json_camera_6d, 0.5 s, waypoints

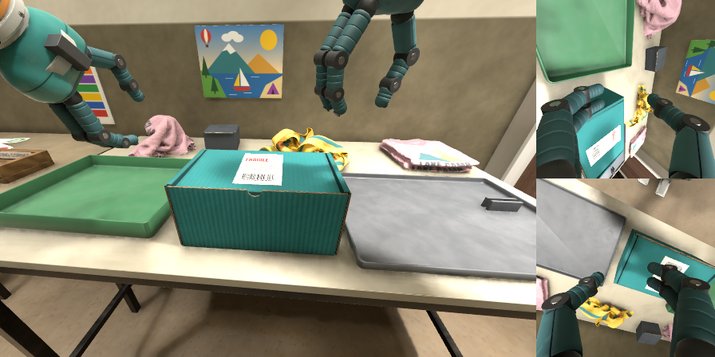R 120 -105 266, 0 83 55, -94 19 -29, 60, tips 0 -39 146, 12 38 147, -12 38 147. L -220 -100 322, 11 24 96, 10 -97 23, 60, tips 0 39 145, 12 -38 147, -12 -38 146. Base. Head 6 29. Camera 279, 0 -88 -48
{"right": {"position": [0.120, -0.105, 0.266], "rotation": [0.345, 0.520, -0.781, -0.939, 0.187, -0.290], "gripper": 0.060, "thumb": [0.000, -0.039, 0.146], "index": [0.012, 0.038, 0.147], "middle": [-0.012, 0.038, 0.147]}, "left": {"position": [-0.220, -0.100, 0.322], "rotation": [-0.989, -0.068, 0.134, 0.098, -0.968, 0.231], "gripper": 0.060, "thumb": [0.000, 0.039, 0.145], "index": [0.012, -0.038, 0.147], "middle": [-0.012, -0.038, 0.146]}, "base": [0.000, 0.000, 0.000], "head": [0.098, 0.498]}

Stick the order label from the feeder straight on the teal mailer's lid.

{"right": {"position": [0.133, -0.111, 0.262], "rotation": [0.345, 0.517, -0.783, -0.938, 0.188, -0.289], "gripper": 0.061, "thumb": [0.000, -0.039, 0.146], "index": [0.012, 0.038, 0.147], "middle": [-0.012, 0.038, 0.147]}, "left": {"position": [-0.220, -0.099, 0.323], "rotation": [-0.989, -0.068, 0.133, 0.098, -0.968, 0.233], "gripper": 0.060, "thumb": [0.000, 0.039, 0.145], "index": [0.012, -0.038, 0.146], "middle": [-0.012, -0.038, 0.147]}, "base": [0.000, 0.000, 0.000], "head": [0.097, 0.497]}
